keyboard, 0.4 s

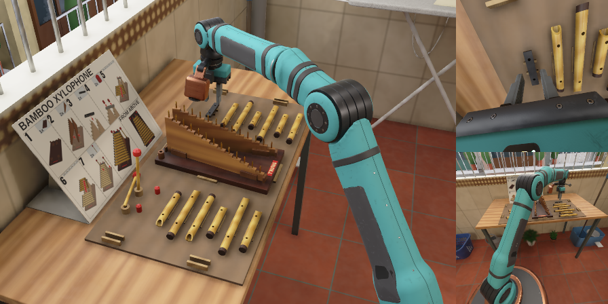R -48 801 1353, 0 100 0, 94 0 -33, 32. Camera 1646, 0 60 80, 100 0 0

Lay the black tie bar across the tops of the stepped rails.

> a1 f26 s1
